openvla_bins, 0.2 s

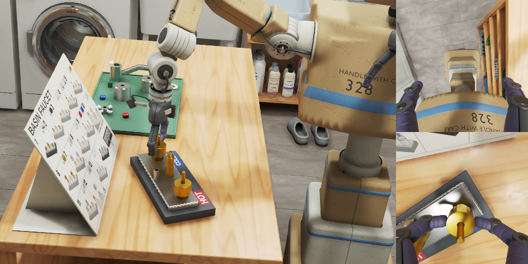R -106 45 1727, -8 87 48, 23 -45 86, 36, tips 0 -28 130, 0 24 130. L 473 -108 1555, -7 87 49, -99 -13 8, 126, tips 0 75 146, 0 -74 147. Base. Camera 1810, 8 -87 -48

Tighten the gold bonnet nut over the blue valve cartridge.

128 128 128 123 198 166 43 128 128 128 128 128 128 128 128 128 128 128 128 255 128 128 128 128 128 128 128 128 128
